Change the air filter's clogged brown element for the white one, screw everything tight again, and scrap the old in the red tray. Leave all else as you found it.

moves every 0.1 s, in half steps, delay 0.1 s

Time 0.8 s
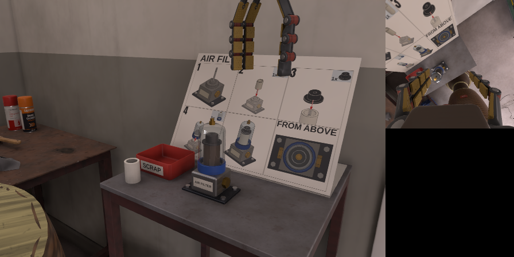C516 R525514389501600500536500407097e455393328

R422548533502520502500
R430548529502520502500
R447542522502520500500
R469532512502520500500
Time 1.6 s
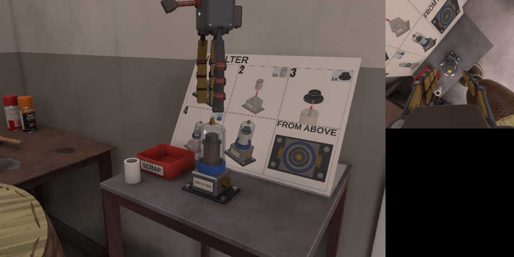C516 R510527396500600501515501401072e453394333

hold
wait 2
R498496494
R498494494
hold
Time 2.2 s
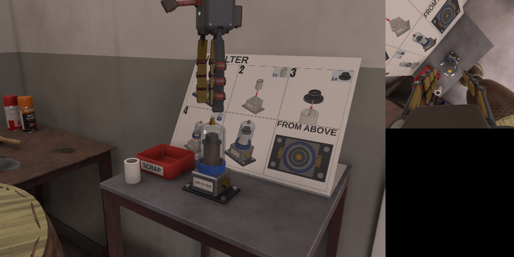C516 R509526396500600501515501401072e453394333

R500496496
hold
hold
R500510498500516500500
R500528498500532500500
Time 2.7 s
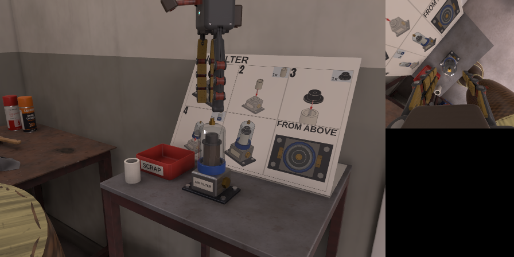C516 R509527396500600501512501401072e453394333

R500554498500542500500
R500570498500542500500
R500574496500542500500
R498568496502542498500
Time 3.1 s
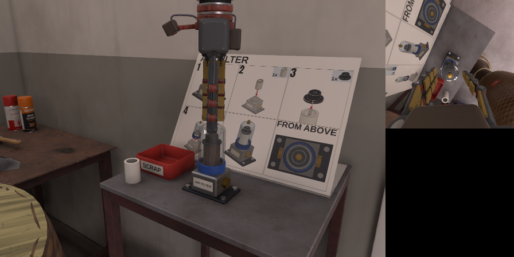C516 R510542396500600500478500402072e459399339

R498548496502542498500
R498530496502538500500
R500510498502524500500
R500502496500510500500
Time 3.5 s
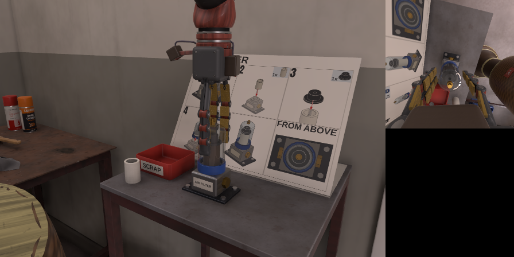C516 R510548396500600501457501409072e462401342

hold
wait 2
R500498498502500500470
hold
hold
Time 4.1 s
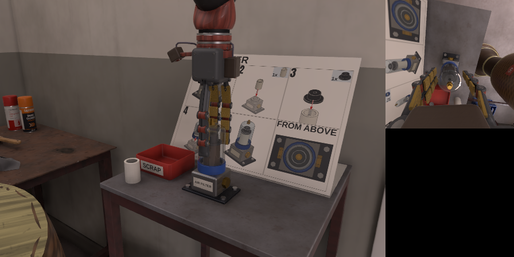C516 R510548396500600501457501410072e462402342

hold
hold
hold
hold
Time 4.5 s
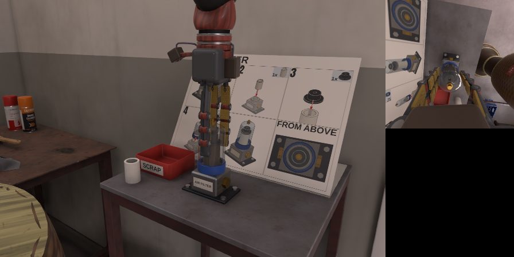C516 R510548396500600501457501410053e462402342

hold
hold
hold
R500496498500474500500
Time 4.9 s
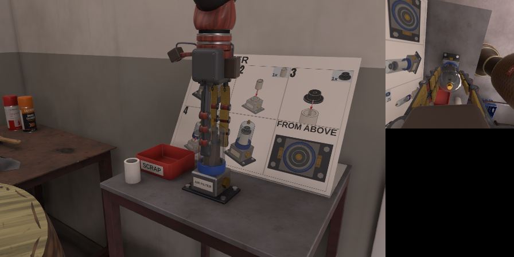C516 R510548396500600501457501410052e462402342

R498496498500430498500
R498494498500394498500
R498494498500380498500
R500494498500380500500
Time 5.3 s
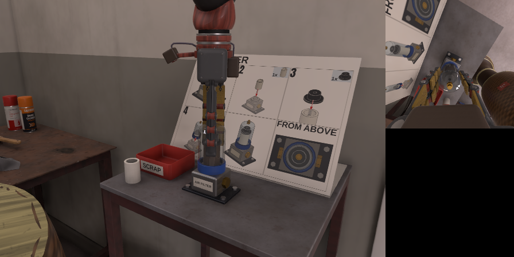C516 R509548396500600501507501400052e462402342

R500494498500380500500
R500494498500380500500
R500494498500380500500
R500496498500380498500
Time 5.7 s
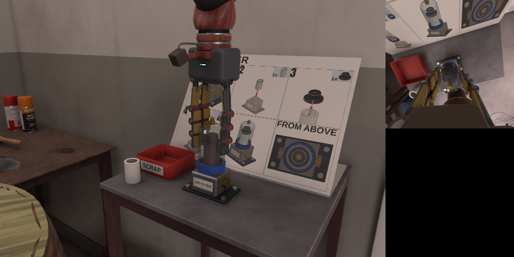C516 R509548396500600501585500447052e462402342

R500496498500380498500
R500496498500380498500
R500496498500382498500
R500496498500382498500
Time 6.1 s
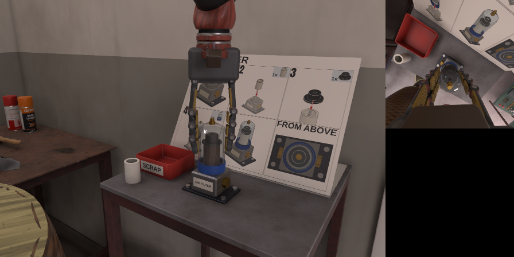C516 R509548396500600501598500518052e462402342

R500496498500380498500
R500496498500380498500
R500496498502380498500
R500496498502380498500
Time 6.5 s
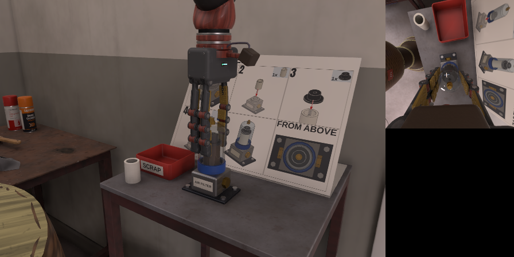C516 R509548396500600500553500585052e462402342

R500496498502380500500
R500496498502380500500
R500496498502380500500
R500496498502406500500
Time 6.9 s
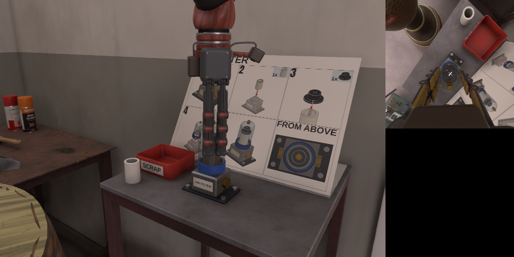C516 R509548396500600500472500596052e462402342

R500496498502450500500
hold
hold
hold
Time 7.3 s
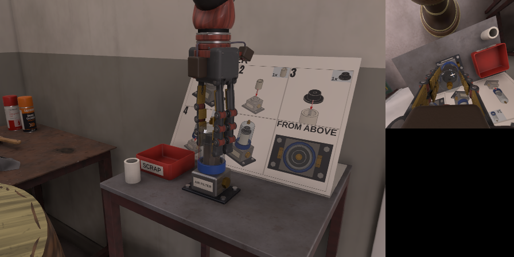C516 R509548396500600500443500582052e462402342

R500496498502502500510
R500496498502504500500
R500496498502510500500
R500496498502520500500
R500498496502554500500
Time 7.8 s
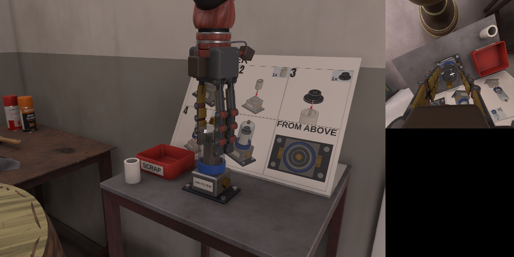C516 R509548396500600501448500585062e461402342

R500498496500590500500
R500496496500610500500
R498496498500614500500
R498498498502614500500
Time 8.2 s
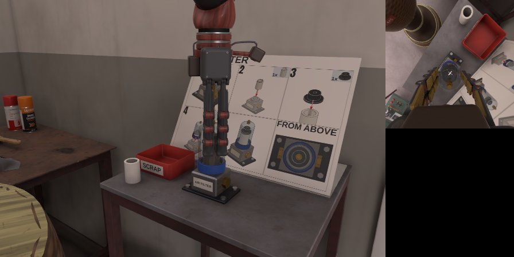C516 R509548396501600501525499597062e461402342

R498498498500614500500
R500496496500616500500
R500496498500616500500
R500498496502614500500
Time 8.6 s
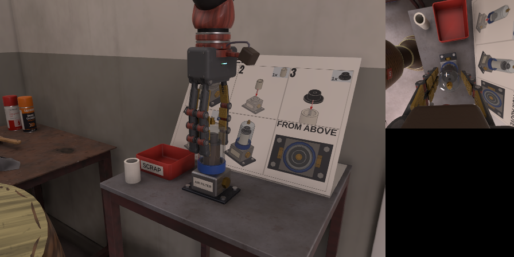C516 R509548396501600501582499558062e461402342

R500496496502614500500
R500496496500614500500
R500496498500614502500
R500498498500614502500
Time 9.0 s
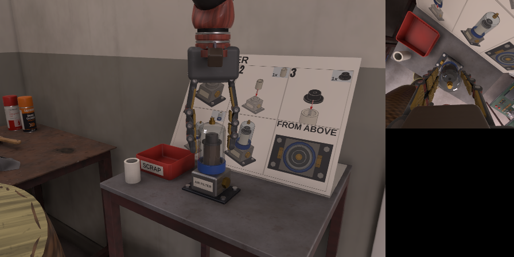C516 R509548396501600501598499482062e461402342

R500496498502616500500
R500496496500616500500
R498496496500614500500
R500498496500614500500
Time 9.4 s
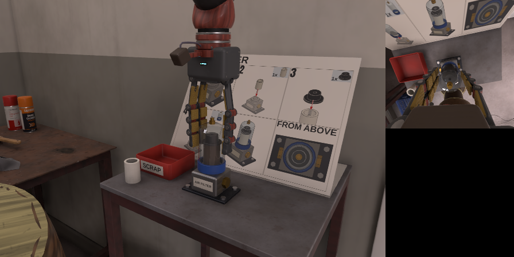C516 R509548396501600501555500416062e461402342

R500498498502614500500
R500496498502614500500
R498496498502614500500
R498496496500614502500
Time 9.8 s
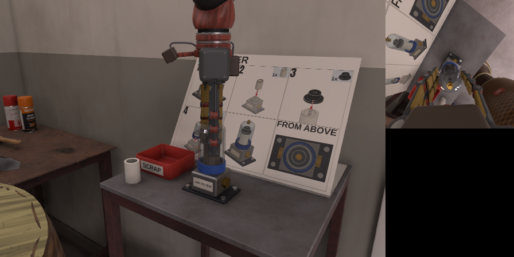C516 R510548396501600501478501402062e461402342

R498496496500614502500
R500496498500616500500
R500498498502616500500
R500498498502614500500
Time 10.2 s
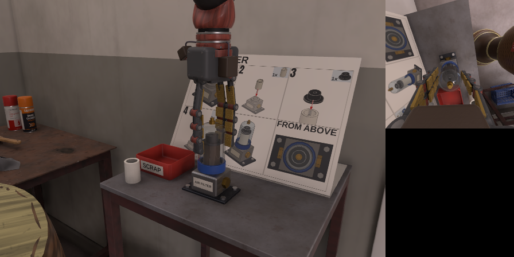C516 R509548396501600501414501449062e461402342

R500496496502614500500
R500496498500614500500
R498496498500608500500
R498498498500570500500
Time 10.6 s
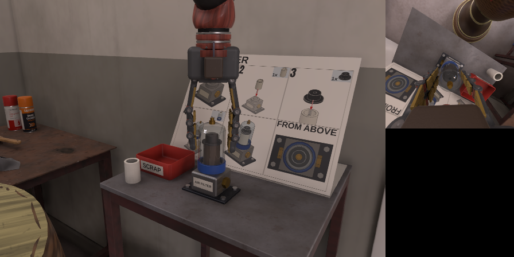C516 R509548396501600501405500532062e461402342

hold
R500496496500504500500
hold
hold
R500498498502498500480
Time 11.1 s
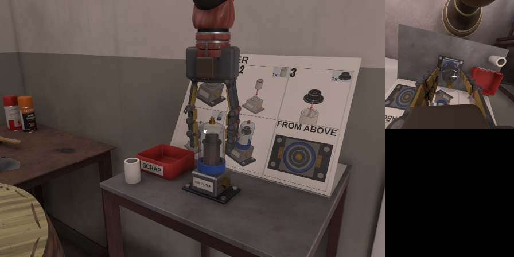C516 R509548396501600501407500537062e461402342

hold
R500496496500498500500
R500496496500496500500
R500496498500492500500
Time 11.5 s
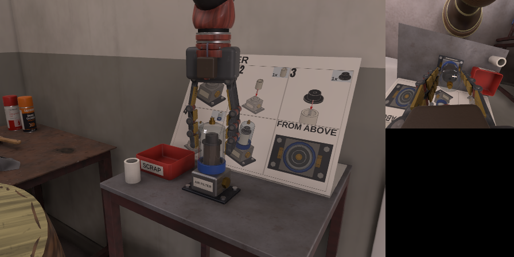C516 R510548396501600501406500534058e461402341

R500498498500482500500
R500496498500446500500
R500496496500410500500
R500496496500390500500
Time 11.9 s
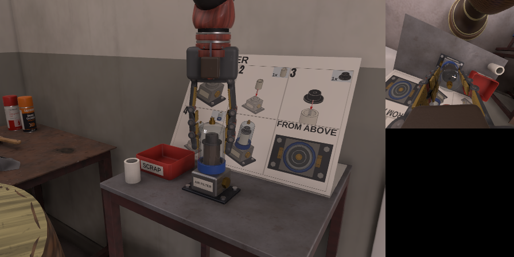C516 R509548396500600501400500501052e461402342

R500496496500386500500
R502496496500384498500
R502496496500384498500
R502496498500386498500
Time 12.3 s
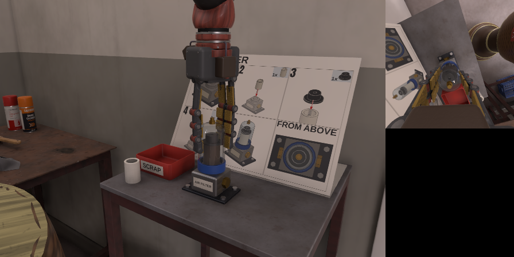C516 R509548396500600501430501429052e461402341

R502496498500386498500
R502496498500386498500
R502496498500384498500
R502496498500384498500
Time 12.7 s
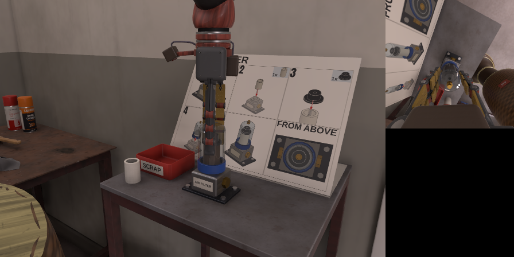C516 R509548396500600501502501400052e461402341

R502496498500386498500
R502496498500386498500
R502498498500386498500
R500498500500384498500
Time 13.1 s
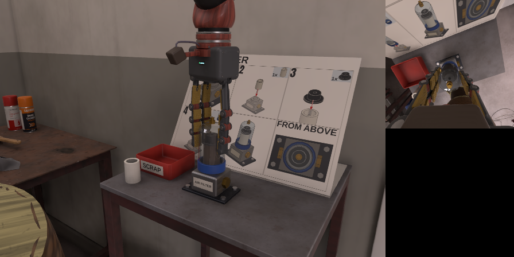C516 R509548396500600501573500432052e461402341

R500498500500384498500
R500498500500386498500
R500498500500386498500
R500498498500386498500
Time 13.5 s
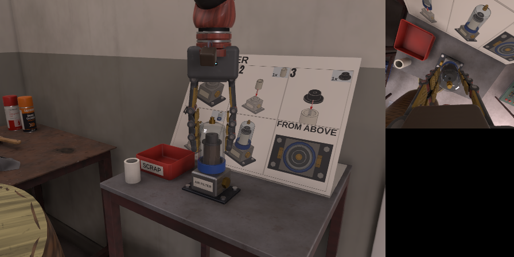C516 R509547396500600501600500505052e461402341

R500498498500384498500
R500498498500386498500
R500498498502386498500
R498498498502386498500
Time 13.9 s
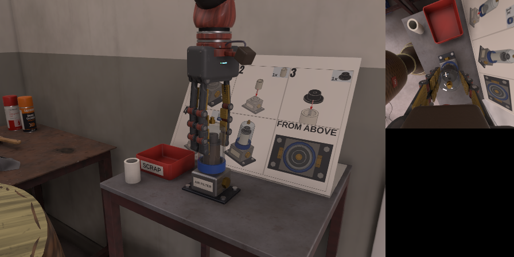C516 R510547396500600501565499576052e461402341

R498498498500384498500
R498498498502384498500
R498498498502386500500
R498498498500386500500
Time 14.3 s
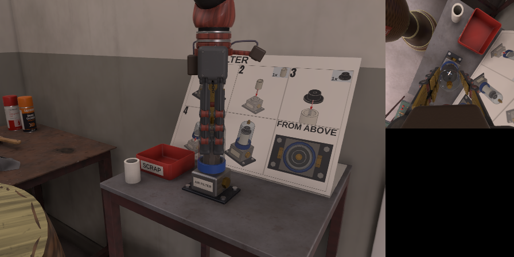C516 R510547396501600500491500600052e461402341

R500498496502392500500
R500498496502430500500
R500498496500472500500
hold
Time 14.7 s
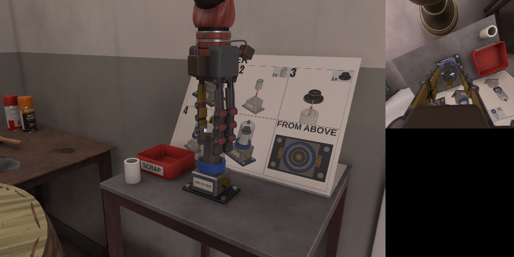C516 R509547396501600501443500582052e461402341

hold
R500498496500500500510
R500498496502502500500
R500498496502508500500
R500498496500520500500
R500496498500554500500
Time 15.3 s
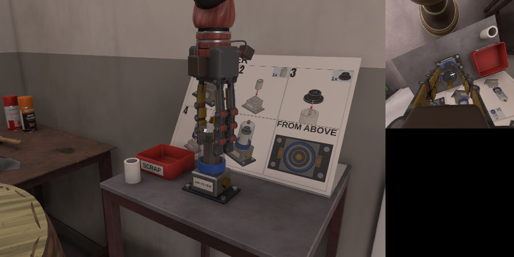C516 R510548396500600501448499586062e461402341

R498496500500590500500
R498496498500610500500
R500496498500614500500
R500496496502614500500
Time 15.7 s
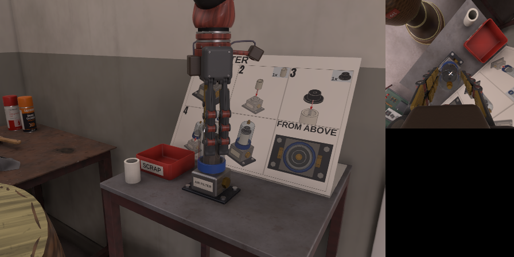C516 R509547396501600501515499599062e461403341

R500498496502614500500
R500498496500614500500
R500496498500614500500
R500496500500616500500
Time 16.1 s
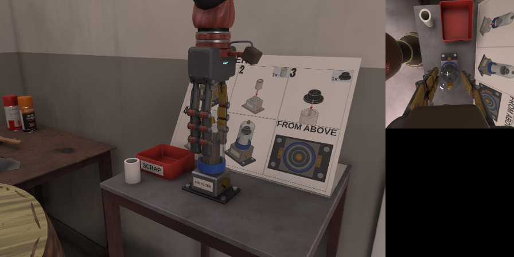C516 R510548396501600501575499566062e460403341

R498496498502616500500
R500496496502614502500
R500496496502614502500
R500496498500614500500
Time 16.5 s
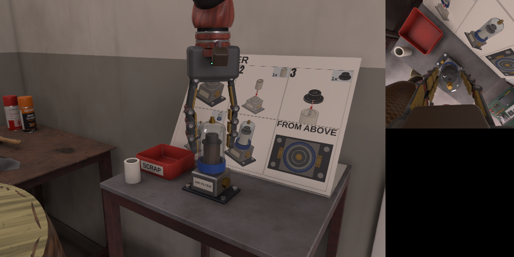C516 R509547396500600501600500492062e460403341

R500498498500614500500
R498498498500614500500
R500496496500616502500
R500496496500614502500
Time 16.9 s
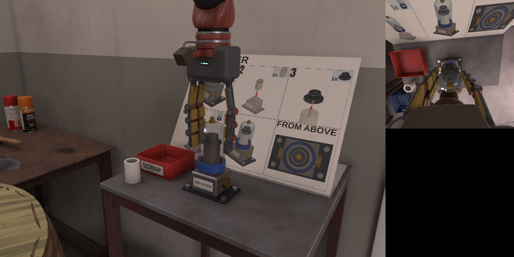C516 R509547396501600501555500416062e460403341

R500496496502614500500
R498498496502614500500
R498496498500614500500
R500496498500614500500
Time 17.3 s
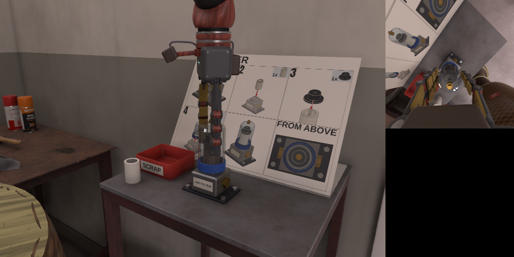C516 R509548396501600501488501401062e460403341

R500496498500616500500
R500498496502616500500
R500496496502614500500
R500496498502614500500
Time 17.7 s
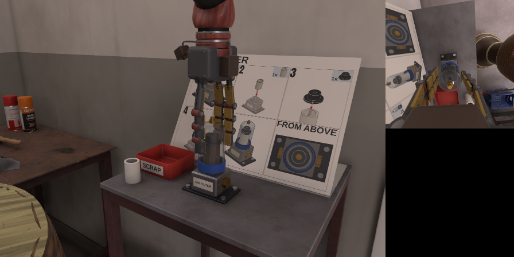C516 R510548396501600501420501440062e460403341

R498496498500614502500
R498498498500614502500
R500498498500608500500
R500496498500570500500
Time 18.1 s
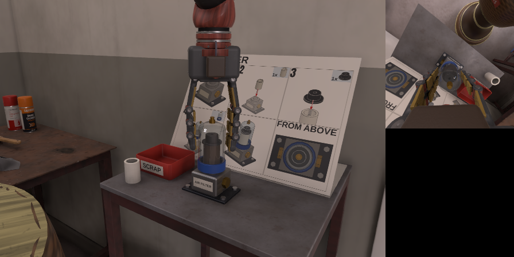C516 R509548396500600501401500516062e461403341

R500496498502528500500
R500496496
hold
hold
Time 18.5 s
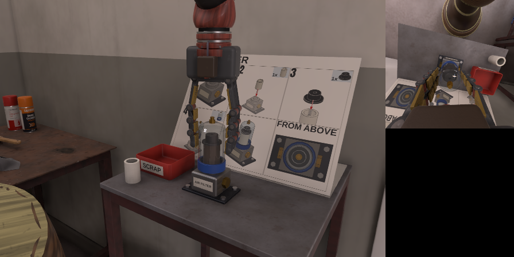C516 R510547396500600501407500536062e460403341

R498498498500500500480
hold
R500496498500498500500
R500496496500494500500
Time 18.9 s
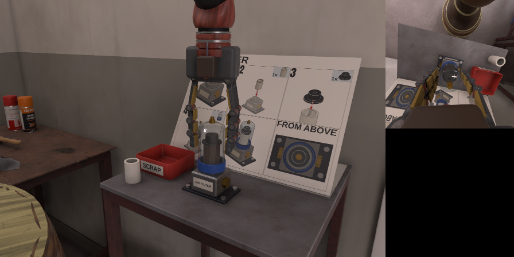C516 R509548396500600501407500536062e460403341

R500496496500492500500
R500496496500482500500
R500496498500446498500
R500496498500410498500
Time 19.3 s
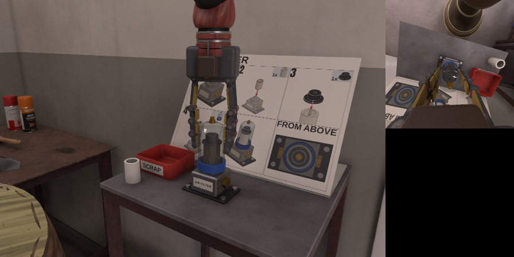C516 R509547396500600501404500526053e460403341

R500496498500390500500
R500496498500386500500
R500496498500386498500
R500496498500386498500
